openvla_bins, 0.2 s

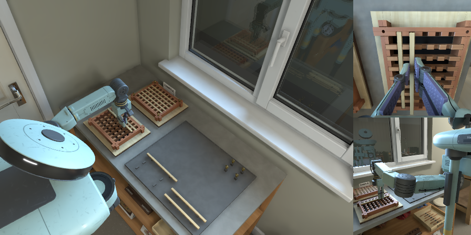R -280 23 1544, -5 66 75, -72 50 -48, 9. Base. Camera 1250, 4 -66 -75

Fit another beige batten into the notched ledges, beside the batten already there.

128 130 130 128 128 128 0 128 128 128
